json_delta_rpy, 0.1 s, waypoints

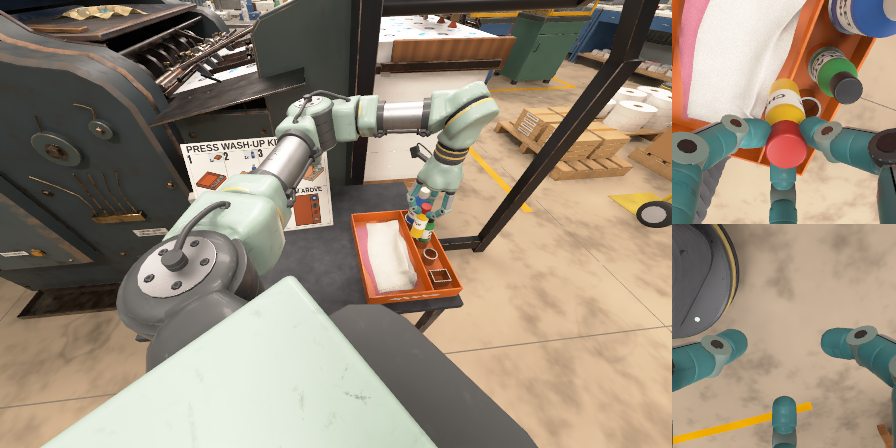R 302 -354 202, 0 -1 -100, 8 -100 1, 55, tips 0 -35 146, 31 18 146, -31 18 146. L 515 216 195, 1 1 -100, 97 26 1, 18, tips 0 20 145, 15 -9 145, -12 -8 145. Base. Head 49 48. Camera 76 59 596, 44 50 -75, 75 -66 0

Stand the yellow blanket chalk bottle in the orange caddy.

{"right": {"position": {"x": 0.3, "y": -0.4, "z": -0.2}, "thumb": {"thumb_x": 0.0, "thumb_y": -0.4, "thumb_z": 0.0}, "index": {"index_x": 0.5, "index_y": 0.6, "index_z": 0.0}, "middle": {"middle_x": 0.1, "middle_y": 0.0, "middle_z": 0.0}}, "left": {"position": {"x": 17.8, "y": -55.3, "z": -35.0}, "rotation": {"roll": -0.5, "pitch": 0.2, "yaw": 0.0}, "grip": 0.15, "thumb": {"thumb_x": 0.0, "thumb_y": -29.7, "thumb_z": -18.7}, "index": {"index_x": -32.8, "index_y": 20.9, "index_z": -29.7}, "middle": {"middle_x": 33.5, "middle_y": 20.9, "middle_z": -30.7}}, "base": {"forward": -0.1, "left": 0.0, "turn_left": 0.0}, "head": {"pan": 0.2, "tilt": 0.0}}
